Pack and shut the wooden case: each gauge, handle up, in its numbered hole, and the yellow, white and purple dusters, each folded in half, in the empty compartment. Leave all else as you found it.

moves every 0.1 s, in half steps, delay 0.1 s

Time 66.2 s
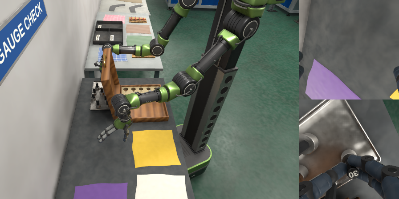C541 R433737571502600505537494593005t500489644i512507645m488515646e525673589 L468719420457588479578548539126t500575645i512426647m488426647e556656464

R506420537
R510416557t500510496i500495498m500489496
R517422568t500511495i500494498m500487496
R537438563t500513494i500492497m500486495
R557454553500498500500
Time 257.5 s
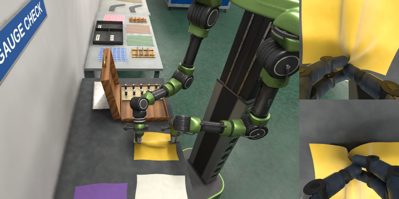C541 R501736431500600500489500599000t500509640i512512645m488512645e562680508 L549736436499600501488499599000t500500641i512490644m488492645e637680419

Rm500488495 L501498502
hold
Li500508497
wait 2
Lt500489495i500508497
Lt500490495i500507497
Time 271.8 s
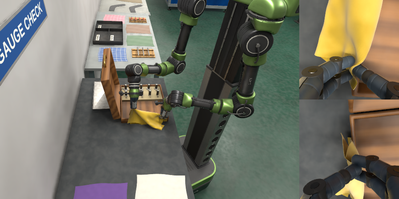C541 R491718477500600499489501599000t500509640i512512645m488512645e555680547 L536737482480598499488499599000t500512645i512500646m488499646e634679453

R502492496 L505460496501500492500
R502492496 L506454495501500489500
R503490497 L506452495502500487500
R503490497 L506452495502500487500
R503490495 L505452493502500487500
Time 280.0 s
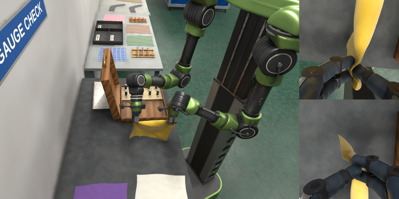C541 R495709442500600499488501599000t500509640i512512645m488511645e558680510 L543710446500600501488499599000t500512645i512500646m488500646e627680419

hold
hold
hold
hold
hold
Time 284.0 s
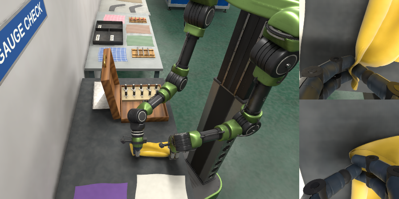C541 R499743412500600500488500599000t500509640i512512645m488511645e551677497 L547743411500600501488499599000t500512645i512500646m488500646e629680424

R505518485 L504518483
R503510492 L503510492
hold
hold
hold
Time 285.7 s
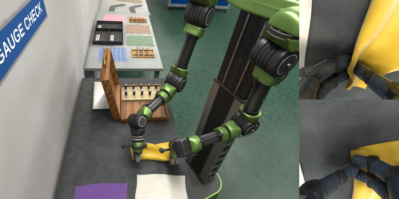C541 R500746410500600500488501599010t500491644i512519645m488519646e550676495 L547746409500600501488499599018t500521645i512487646m488487646e629680424

Rt500475502i500514501 Li500480500
Rt500488500 Lt500505500
hold
hold
hold
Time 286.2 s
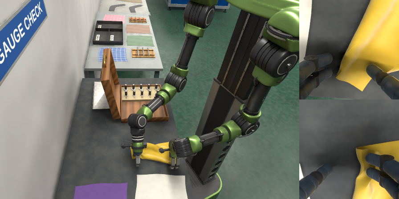C541 R500746410500600500488501599049t500466646i512532646m488533647e550676495 L547746409500600501488499599050t500534645i512467647m488467647e629680424

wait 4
R501496502 L501498502
R501490502 L500488503
R501480502 L501474504
R501466502 L501456507
R501456502 L499444511
R500452506 L496446522
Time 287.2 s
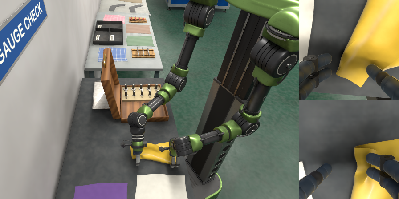C541 R500743410500600499488501599049t500466646i512532646m488533647e550677496 L547741409500600501488499599050t500534645i512467647m488467647e629680424

R498454513 L492454536
R493458522 L488464550
R490464530 L486470560
R485468537 L484472564
R483470541 L486474566
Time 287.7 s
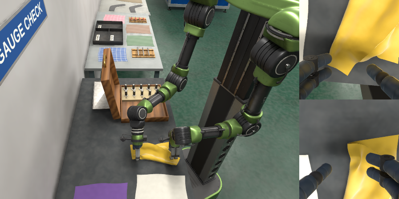C541 R498734413500600499488501599049t500466646i512532646m488533647e551677498 L545733418500600501488499599050t500534645i512467647m488467647e630680423

R483470541 L486474566
R484472543 L486474566
R484472543 L486474566
R484472543 L484474564
R486472539 L486476560
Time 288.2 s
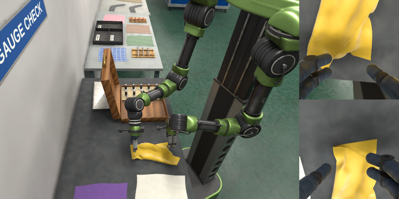C541 R495728421500600499488501599049t500466646i512532646m488533647e552678502 L542728430500600500488500599050t500534645i512467647m488467647e629680421

R488476535 L488480553
R491482526 L492484542
R493486519 L495488531
R498492513 L497492518
hold
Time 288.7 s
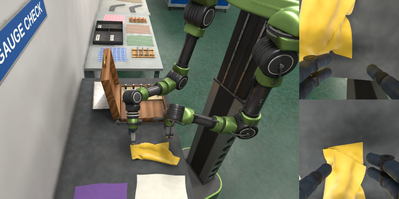C541 R492724428500600499488501599049t500466646i512532646m488533647e553679504 L539723441500600501488499599050t500534645i512467647m488467647e626680419

L501498504
hold
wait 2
R503508503t500502499i500499500m500499500 L503508497t500498500i500501500m500502500
R504520505t500509498i500494499m500494499 L503520495t500492499i500506499m500507499
R509536508t500502500i500499500m500498500 L505536490t500498500i500502500m500502500
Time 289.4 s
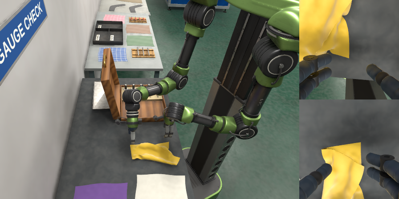C541 R492724429500600499488501599048t500467645i512532646m488532647e553679505 L539724442500600501488499599048t500533645i512467647m488468647e626680419

R511546509t500508498i500493499m500493499 L505548488t500491498i500508499m500507498
R512554511t500499501i500501501m500500501 L507556486t500501500i500501500m500499500
R511558512501500502500i500500501 L505558485m500499500
R509560511 L505558488i500498501m500498501
R508558509 L505558490t500502501
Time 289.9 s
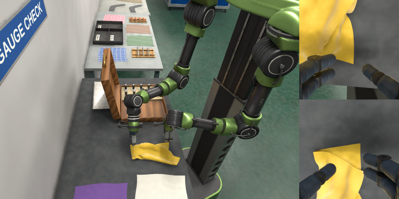C541 R494735431500600500488500599041t500471645i512529647m488529647e555679507 L539735439500600501488499599040t500529645i512472646m488472646e628680420

R505554506500500500500t500499500 L503554495
R504548505 L502548499
R501538502 L500538500
R501526502 L501528502
R501514502
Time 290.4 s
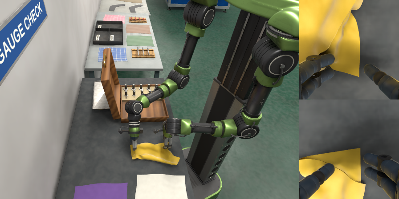C541 R494745432500600500488500599042t500470645i512529647m488529647e555679507 L540745438500600501488499599043t500530646i512471647m488471647e628680420

L503506500
R503500500
hold
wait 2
R500502500 L501500502
L501502502
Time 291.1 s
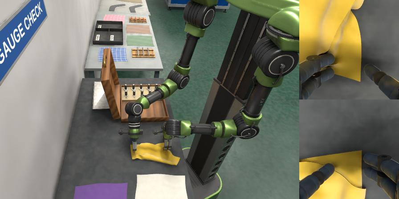C541 R494747432500600500488500599042t500470645i512529647m488529647e555679507 L540747438500600501488499599043t500530646i512471647m488471647e628680420

R501504502 L503504503
R503504500 L504506502
R503506500 L504506502
L504506502
R500502500
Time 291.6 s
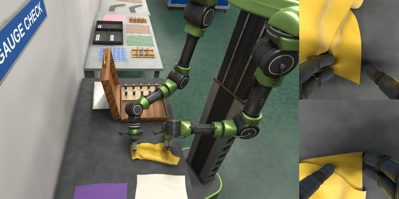C541 R494748431500600500488500599042t500470645i512529647m488529647e555679507 L540748438500600501488499599043t500530646i512471647m488471647e628680420

L503502500
hold
Rm500500499
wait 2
Rt500508500i500491500m500491500 Lt500491500i500509500m500508500
Rt500512500i500487499m500489500 Lt500488500i500512500m500512500
Rt500512500i500487499m500489500 Lt500488500i500513500m500512500
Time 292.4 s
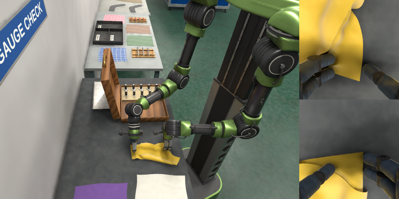C541 R494748431500600500488500599031t500475646i512523647m488523646e555679506 L540748438500600500488500599033t500524646i512473647m488476647e628680420

R503502503t500504499i500497499m500498500 Lt500498499i500504499m500502499
R503502503t500512496i500491498m500492498 Lt500491497i500512497m500506498
Rt500519492i500486495m500486495 Lt500483493i500518494m500512496
Rt500521491i500484494m500484494 Lt500479491i500521493m500516494
Rt500514494i500488496m500487496 Lt500485493
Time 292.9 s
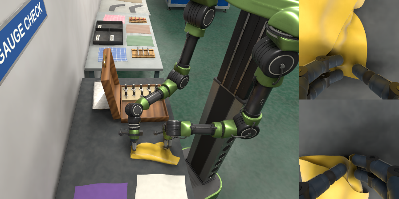C541 R494749431500600500488500599001t500492641i512509644m488511644e555679506 L540748438500600501488499599004t500509642i512487644m488488644e628680420

Rt500507498m500493498 Lt500493497i500508498m500508498
Rt500505499i500494499m500495499 Lt500511506i500493504m500493504
Rt500506498i500493498m500494498 Lt500505504i500498502m500498502
Rt500507498m500493498 Lt500496499i500504499m500504499
Ri500492497 Lt500490496i500508497m500508497
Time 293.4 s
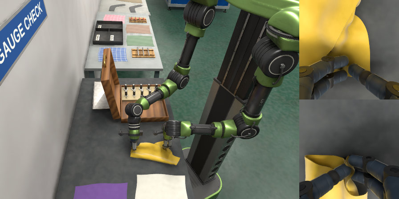C541 R494749431500600500488500599000t500494641i512507644m488508644e555679506 L540748438500600501488499599000t500506642i512492644m488492644e628680420

R501500502t500508497 Lt500491496
Rt500505498i500494498m500495498 Lt500497499i500503499m500503499
Rt500502500i500496499m500497499 Lt500500501i500501501m500501501
Rt500498501i500498500m500499500 L501498502t500503502i500498501m500498501
Rt500497502i500500501m500501501 L503494503t500513503i500489502m500489502
Rt500497502 L501488504t500519504i500484502m500484502
Rt500497502i500501501m500502501 L501486504t500524503i500479502m500479502
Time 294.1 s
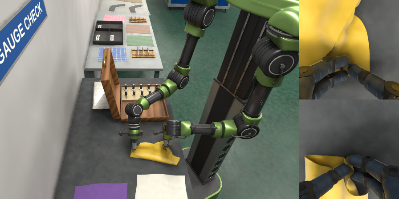C541 R494749431500600500488500599000t500492643i512508645m488509645e555679506 L540748438500600501488499599003t500509643i512489645m488489645e628680420

L501488504
Rt500498501 L502492506497500500500
Rt500498501m500501501 L501494507
Ri500501501 L499496508494500500500
Rt500498501 L499496508
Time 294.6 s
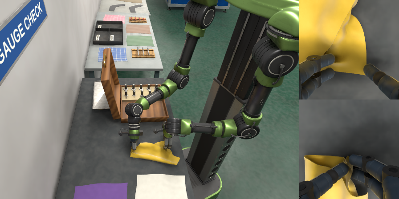C541 R494749431500600500488500599002t500490644i512508646m488510646e555679506 L540746439500600499488501599042t500530645i512471646m488471646e628680419

L501498507494500500500
Ri500501500 L501500507
L501502510
L499506508
L500508506
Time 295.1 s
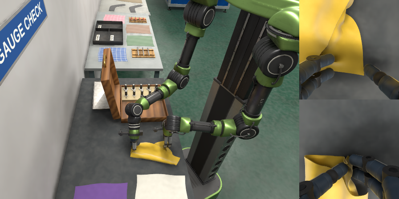C541 R494748431500600500488500599002t500490644i512509646m488510646e555679506 L540746441500600497488503599042t500530645i512471646m488471646e627680419

L501508502
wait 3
L501500502
hold
L501502502
L501506502
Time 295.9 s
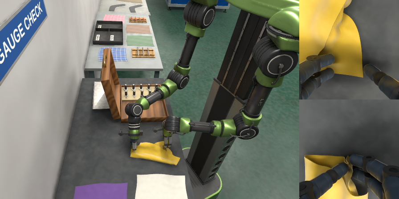C541 R494748431500600500488500599002t500490644i512509646m488510646e555679506 L540747441500600497488503599042t500530645i512471646m488471646e627680419

L501508502
L501508502
hold
hold
Lt500501501
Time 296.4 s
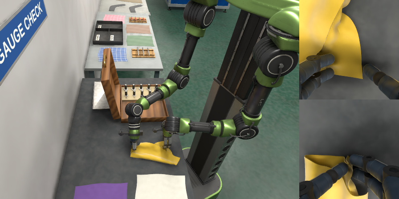C541 R494748431500600500488500599003t500490645i512509646m488510646e555679506 L540748441500600497488503599041t500529645i512471646m488471646e627680419

hold
hold
L502504499500500500500t500502501
L502506499503500500500
hold
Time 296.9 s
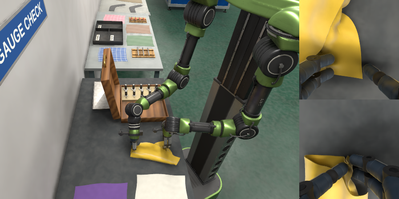C541 R494748431500600500488500599003t500490644i512509646m488510646e555679506 L540748441500600498488502599041t500529645i512471646m488471646e627680419

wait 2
Rt500500501i500499500m500499500 Lt500497500i500504500m500504500
Rt500506498i500494498m500494498 Lt500495500
Rt500513493i500489495m500489495
Rt500518490i500485493m500485493 Lt500495500i500505500m500505500
Lt500495500i500504500
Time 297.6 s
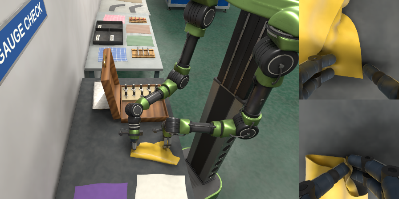C541 R494749431500600500488500599000t500493643i512506645m488507645e555679506 L540748442500600499488501599039t500528646i512474646m488472646e627680419

Lt500494500i500504500m500505500
Li500504500m500501500
L503506497t500494499i500504500m500499500
Lt500493499i500504500m500499500
Li500504500
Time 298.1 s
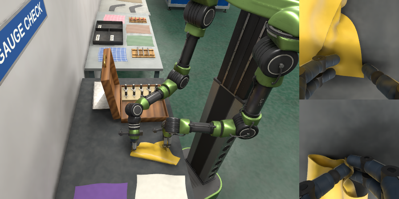C541 R494749431500600500488500599000t500494643i512505645m488507645e555679506 L540748442500600500488500599033t500527646i512480646m488473647e627680419

Li500504500
Lt500494500i500505500
Li500505500
Lt500494500i500505500
Lt500494499i500506500
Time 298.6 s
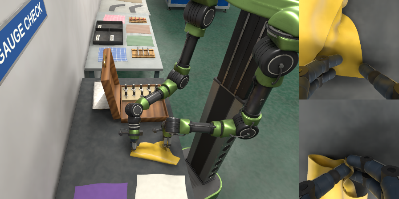C541 R494749431500600500488500599000t500494643i512505645m488506645e555679506 L540748442500600499488501599027t500522646i512484647m488473646e627680419

Lt500493499i500506500
Li500506499
Lt500494500i500501500
Lt500495500
Lt500495500
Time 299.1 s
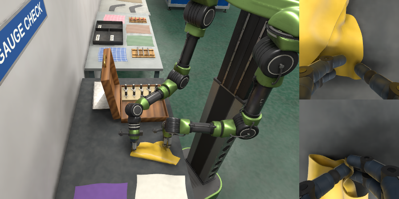C541 R494749431500600500488500599000t500494643i512505645m488507645e555679506 L540748441500600499488501599018t500516645i512487647m488474646e627680419

Lt500494500
Lt500494500
Lt500494499
Lt500493499
Lt500492499
hold
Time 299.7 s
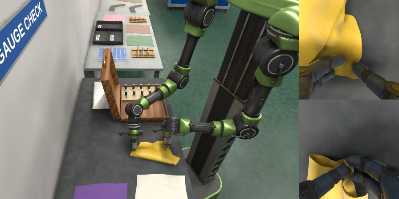C541 R494749431500600500488500599000t500494643i512505645m488507645e555679506 L540748442500600499488501599015t500511646i512486647m488473647e627680419

Lt500493499
Lt500492499
Lt500494497i500504498m500503499
Lt500486493i500510496m500510498
Lt500480489i500516494m500516496
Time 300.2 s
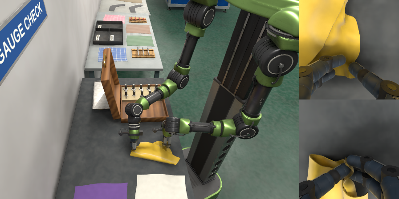C541 R494749432500600500488500599000t500494643i512505645m488507645e555679506 L540748442500600499488501599008t500506646i512488646m488474646e627680419

Lt500481489i500515494m500517496
hold
Li500514494
Li500515494
hold
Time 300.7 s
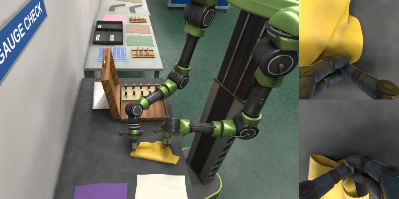C541 R494749431500600500488500599000t500494643i512505645m488507645e555679506 L540749441500600499488501599000t500497641i512492645m488486644e627680419

L503500500
L503494500
L503486500m500507498
L503474500503500500500t500488493
L503470500
L501472502t500488493
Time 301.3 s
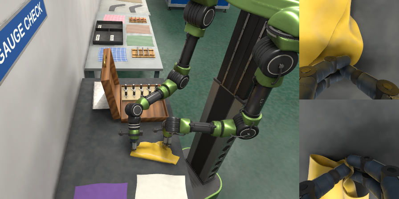C541 R494749431500600500488500599000t500494643i512505645m488507645e555679506 L540746441500600500488500599000t500496641i512494645m488486644e628680419

L501480502503500500500
Lt500488493i500514494
hold
hold
Lt500488493m500508497
